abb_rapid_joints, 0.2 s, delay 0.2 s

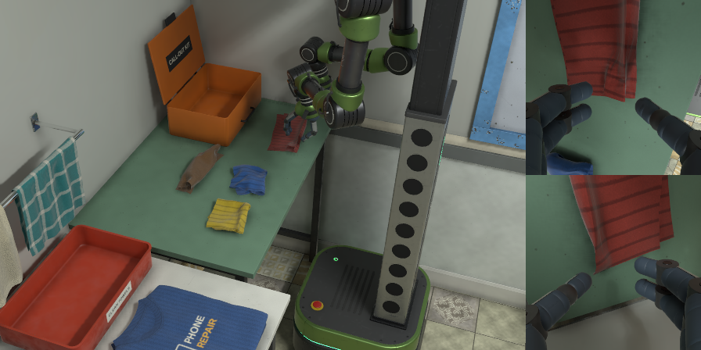R joints 12 -17 102 -7 -105 -12, 347 -287 69, 33 -4 -94, 95 1 33, 40, tips 0 -29 146, 12 28 147, -12 28 147. L joints -51 1 85 17 -99 52, 327 -78 68, 32 0 -95, -95 0 -32, 40, tips 0 29 146, 12 -27 147, -12 -28 147. Torso joints 799. Base. Camera -241 1843 1401, 27 -75 -60, -94 -35 1
T_ROB_R: MoveAbsJ [12.2,-16.8,101.7,-6.7,-104.8,-12.5], vmax, fine, tool0;
T_ROB_R: g_MoveTo 39.7;
T_ROB_R: Set_thumb [0.0,-29.1,145.9];
T_ROB_R: Set_index [11.5,27.7,146.7];
T_ROB_R: Set_middle [-11.5,27.7,146.7];
T_ROB_L: MoveAbsJ [-51.1,1.0,84.6,16.6,-98.7,51.8], vmax, fine, tool0;
T_ROB_L: g_MoveTo 39.8;
T_ROB_L: Set_thumb [0.0,29.3,145.6];
T_ROB_L: Set_index [11.5,-27.5,146.8];
T_ROB_L: Set_middle [-11.5,-27.7,146.9];
Set_torso [799.1];
Set_base [0.0,0.0,0.0];

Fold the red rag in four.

T_ROB_R: MoveAbsJ [11.8,-16.4,101.5,-7.3,-105.3,-13.6], vmax, fine, tool0;
T_ROB_R: g_MoveTo 41.2;
T_ROB_R: Set_thumb [0.0,-29.2,145.8];
T_ROB_R: Set_index [11.5,28.7,146.7];
T_ROB_R: Set_middle [-11.5,28.7,146.7];
T_ROB_L: MoveAbsJ [-50.6,0.2,85.8,16.3,-99.1,51.5], vmax, fine, tool0;
T_ROB_L: g_MoveTo 40.6;
T_ROB_L: Set_thumb [0.0,29.4,145.5];
T_ROB_L: Set_index [11.5,-28.5,146.8];
T_ROB_L: Set_middle [-11.5,-28.7,146.9];
Set_base [0.0,-0.1,0.0];
